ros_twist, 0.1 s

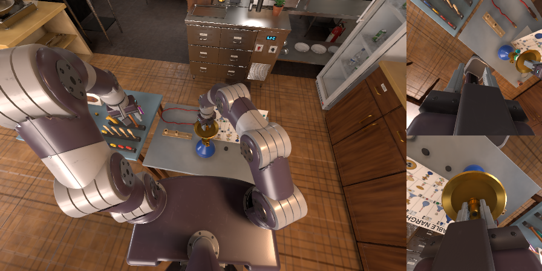R 501 5 347, 0 0 -100, -58 81 0, 27. L 376 315 581, 14 4 -99, 37 -93 1, 46. Base. Camera 8 4 1116, 49 2 -87, 4 -100 0

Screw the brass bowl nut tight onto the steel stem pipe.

right_twist: {linear: {x: 0.000, y: 0.000, z: 0.000}, angular: {x: 0.00, y: 0.00, z: 0.00}}
right_gripper: {position: 0.042}
left_twist: {linear: {x: 0.000, y: 0.000, z: 0.000}, angular: {x: 0.00, y: 0.00, z: 0.00}}
left_gripper: {position: 0.046}
cmd_vel: {linear: {x: 0.000, y: 0.000}, angular: {z: 0.00}}
